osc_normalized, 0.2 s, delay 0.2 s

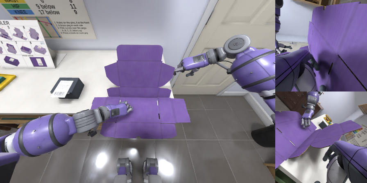R 517 -237 122, 23 13 -96, -1 99 14, 37, tips 15 11 113, 15 83 114, 6 44 74, -10 40 66. L 388 88 4, 72 0 -70, 0 100 0, 26, tips 16 -18 106, 16 -75 108, 6 -44 74, -10 -40 66. Base. Head 0 56. Camera 158 0 491, 56 0 -83, 0 -100 0

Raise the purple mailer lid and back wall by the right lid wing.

[-0.047, 0.012, -0.040, 0.116, -0.178, 0.061, 0.22, 0.000, 0.000, 0.000, 0.000, 0.000, 0.000, 0.000, 0.000, 0.000, 0.000, 0.000, 0.000, 0.000, 0.000, 0.000, 0.000, 0.000, 0.000, 0.52, 0.000, 0.000, 0.000, 0.000, 0.000, 0.000, 0.000, 0.000, 0.000, 0.000, 0.000, 0.000, 0.000, 0.000, 0.000, 0.000, 0.000]
